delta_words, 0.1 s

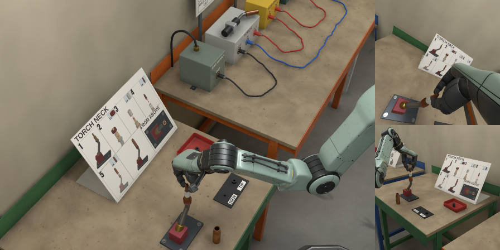R -23 1201 872, 0 100 0, -68 0 73, 2, tips 18 40 148, 22 70 150, 8 54 76, -14 51 67. Camera 1434, -1 73 68, 100 2 0

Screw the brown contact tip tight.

R away 1 ccw 21 open 7t501494500i499506500m500499501r500499504
